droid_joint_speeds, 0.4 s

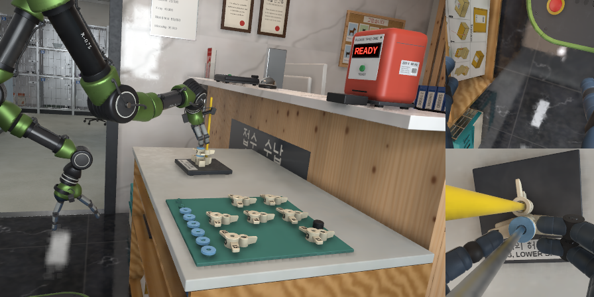R joints -36 29 72 31 -59 113, 613 206 848, 36 13 -93, 1 -99 -14, 31, tips 0 -24 129, 12 24 130, -12 23 130. L joints 4 -33 92 0 -85 0, 165 227 548, 24 2 -97, -97 -7 -24, 126, tips 0 75 145, 12 -74 147, -12 -74 147. Torso joints 583. Base. Camera 172 -1076 1118, 38 90 -21, 93 -36 9

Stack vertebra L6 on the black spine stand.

[0.00, 0.00, 0.00, 0.00, 0.00, 0.00, 0.53, 0.000, -0.058, 0.036, 0.000, 0.054, 0.036, 0.000, 0.055, 0.036, 0.00, 0.00, 0.00, 0.00, 0.00, 0.00, 0.00, 0.000, 0.000, 0.000, 0.000, 0.000, 0.000, 0.000, 0.000, 0.000, 0.000, 0.000, 0.000, 0.000]
